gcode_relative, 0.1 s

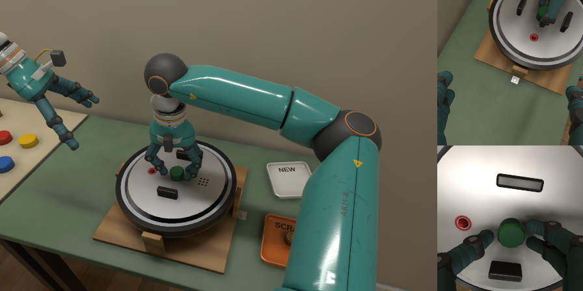R 490 -72 919, 0 1 -100, -3 -100 -1, 37, tips 0 -28 145, 12 26 146, -12 26 147. L 542 131 1013, 7 -52 -85, -99 -13 0, 126, tips 0 76 146, 12 -74 147, -12 -74 147. Camera 85 -161 1375, 73 -1 -68, 2 -100 3

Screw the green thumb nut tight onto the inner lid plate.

T1 G91 G1 X0.2 Y-0.1 Z-0.4 A-0.1 B0.3 C12.1 S37.1
